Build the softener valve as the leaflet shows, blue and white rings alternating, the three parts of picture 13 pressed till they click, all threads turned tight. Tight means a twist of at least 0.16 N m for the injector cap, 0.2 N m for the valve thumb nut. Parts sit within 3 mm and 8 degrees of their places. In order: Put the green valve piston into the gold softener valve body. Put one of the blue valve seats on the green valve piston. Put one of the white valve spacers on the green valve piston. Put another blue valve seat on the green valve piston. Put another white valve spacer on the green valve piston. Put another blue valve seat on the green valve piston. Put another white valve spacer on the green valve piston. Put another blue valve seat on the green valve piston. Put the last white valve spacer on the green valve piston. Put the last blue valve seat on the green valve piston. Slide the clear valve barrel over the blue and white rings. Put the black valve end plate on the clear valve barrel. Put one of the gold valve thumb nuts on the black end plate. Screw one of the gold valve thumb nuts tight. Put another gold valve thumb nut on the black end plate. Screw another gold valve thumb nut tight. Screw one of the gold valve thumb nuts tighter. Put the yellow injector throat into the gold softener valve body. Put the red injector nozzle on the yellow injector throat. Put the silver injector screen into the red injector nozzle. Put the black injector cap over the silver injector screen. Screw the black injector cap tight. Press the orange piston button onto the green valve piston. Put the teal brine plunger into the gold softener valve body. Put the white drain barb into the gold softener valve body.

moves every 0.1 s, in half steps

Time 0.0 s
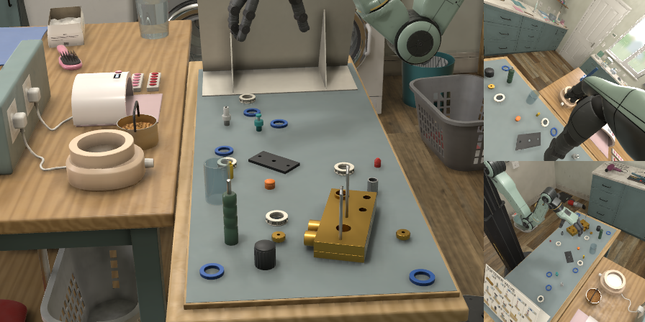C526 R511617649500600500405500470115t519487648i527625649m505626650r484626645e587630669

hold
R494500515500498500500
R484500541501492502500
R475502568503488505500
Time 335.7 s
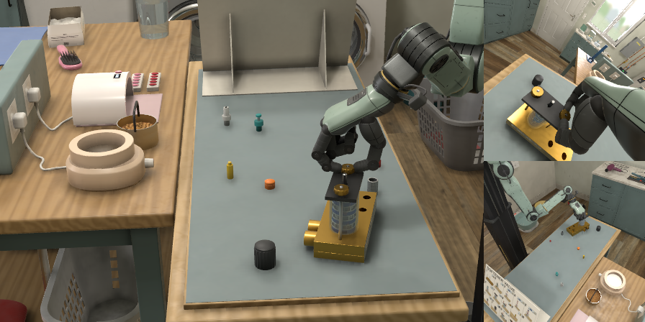C526 R541664576500600500401500514008t521536629i524573631m508554576r487552567e609640646

R500498500500538500500
R500498500500536498500
R498500500500522500500
hold
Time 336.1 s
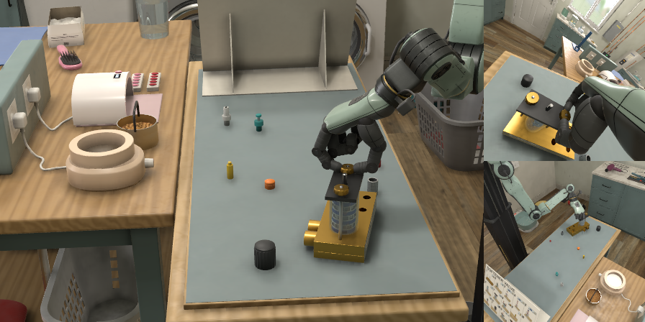C526 R541664576499600499407499537008t520536629i524573631m508554576r487552567e607639641

R498498500
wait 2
Rt503511496i502489495
Rt500502499i500498499
Rt500499500i500501500
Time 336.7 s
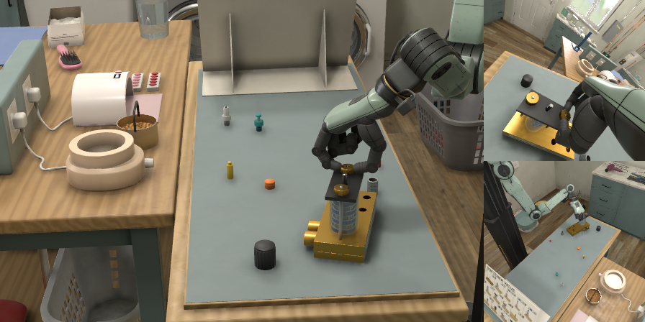C526 R541663576499600500407499537009t520536629i524574631m508554576r487552567e607638641

hold
Rt500499499
Rt501499499i500500499
Rt501496499i500504499
R500500500t502495499i499507499m500499505r500498505
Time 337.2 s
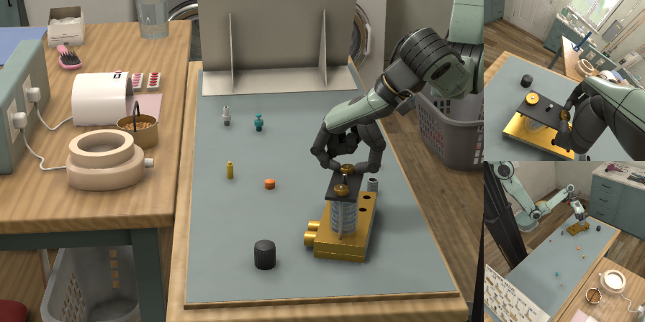C526 R541663576499600500407499537013t520532629i524576630m508554576r487552567e607638640

Rt502495500i499506500m500500507r500499506
Rt501499500i499502500m500500507r500499506
Rt501502500m500500507r500499506
Rt500503500m500499506r500498505
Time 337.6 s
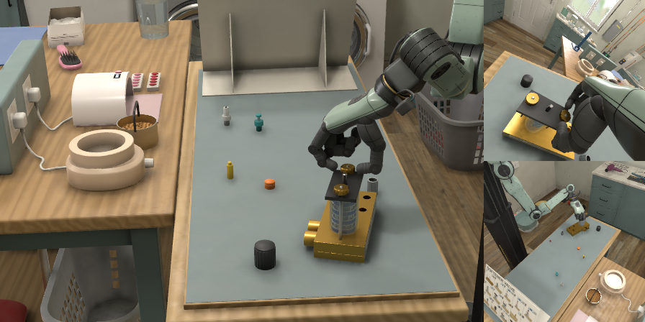C526 R541663576499600500407499537019t522529628i523581630m508553585r487550575e607638640

Rr500498504
Rm500500502
Rr500500502
Rr500500501
R500500500500490498500
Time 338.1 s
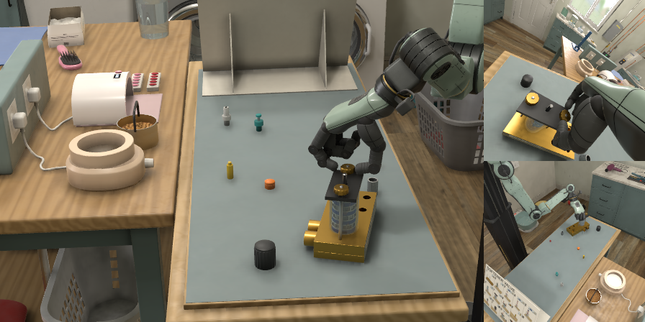C526 R541663576499600500407499537016t522531628i523581630m508552589r487548580e607638640

R500500500500474498500
R500500500500464500500
R500500502500462502500
R498500501500462502500
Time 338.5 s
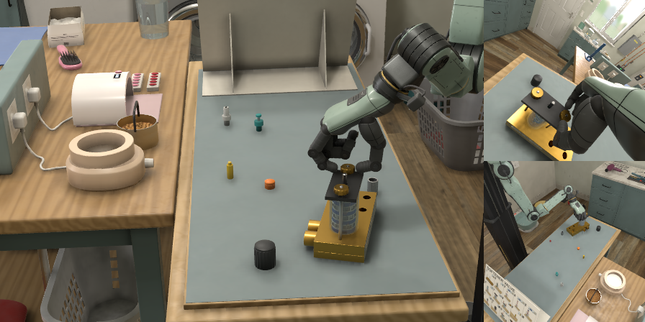C526 R541663576500600500401500514017t522531628i523581630m508552589r487548580e609640646

R498500500498462500500
R498500500498462500500
R500500500500462500500
R500500500500464500500
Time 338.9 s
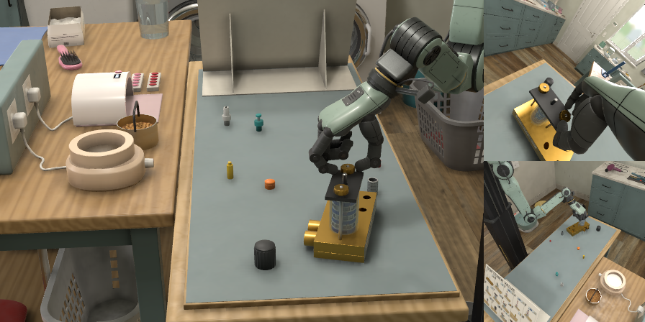C526 R541664576500600500401500487017t522531628i523581630m508552589r487548580e611642652

R500500500498464500500
R498500500498462500500
R498500500500462500500
R500500500500464500500
